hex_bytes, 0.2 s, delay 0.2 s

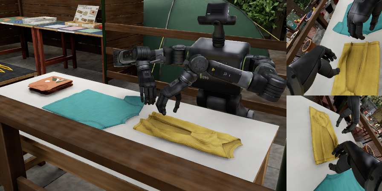R 35 506 1240, 0 100 0, 27 0 -96, 33, tips 14 23 124, 21 71 125, 4 71 125, -13 72 122, -28 74 109. L 109 484 1081, 1 100 1, 99 -1 13, 34, tips 15 -23 124, 21 -71 125, 4 -71 125, -13 -72 122, -27 -73 110. Base. Camera 600, 0 36 93, 100 -1 0

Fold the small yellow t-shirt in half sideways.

8538078618028026B6A838008008008008008008008008008008008008008008008C36518938057FE94CA5E800800800800800800800800800800800800800800800800800800
